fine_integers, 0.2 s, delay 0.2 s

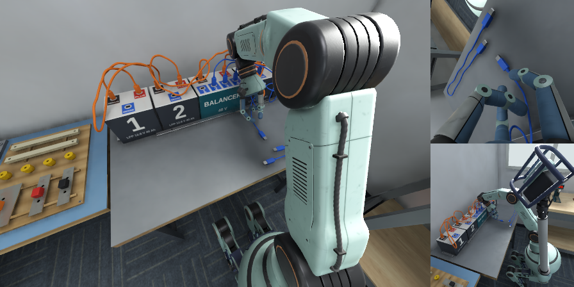R 388 -134 66, -60 -10 -80, 79 13 -60, 31, tips 0 28 102, 18 11 147, -18 10 147. Base. Camera 87 180 448, 54 -24 -81, -41 -91 0
38809,-13447,6639,-17142,-20101,6759,3057,0,2821,10221,1819,1060,14651,-1786,1025,14667,0,0,0

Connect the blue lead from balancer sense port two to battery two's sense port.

35689,-14004,4073,-17856,-19376,6502,3090,0,2799,10152,1802,1090,14625,-1811,1047,14679,-13,-22,0
